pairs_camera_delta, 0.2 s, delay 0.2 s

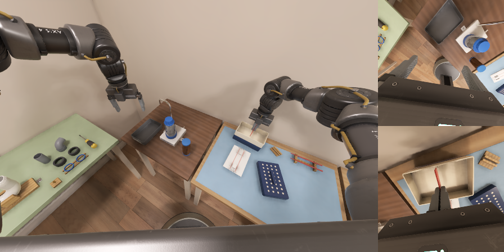R 401 14 773, 0 66 75, 80 45 -40, 2. L -281 -83 608, 0 66 75, 100 -3 2, 110. Base. Camera 712, 0 -66 -75

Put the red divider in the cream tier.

R: position x=+1 y=+5 z=+6 rotation rx=+0.6 ry=-0.4 rz=+0.0 grip=-2 | L: position x=+0 y=+0 z=+0 | base forward=+0 left=+0 turn_left=+0.0
